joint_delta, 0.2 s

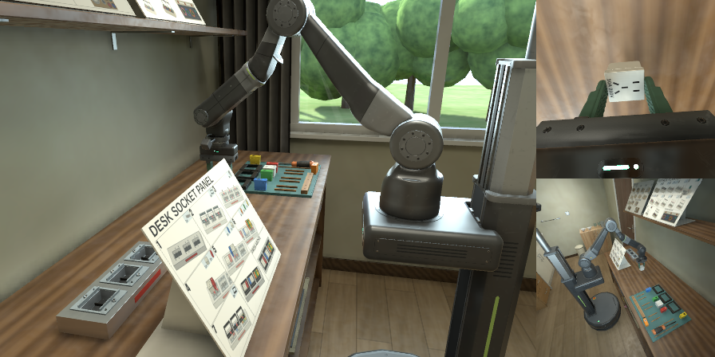R joints 9 55 74 0 52 81, 618 -154 124, 0 0 -100, 100 0 0, 49. Torso joints 520. Base. Camera 214 998 541, 20 -93 -32, -98 -21 0

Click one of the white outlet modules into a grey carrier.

R433500499504501565490 B500500500
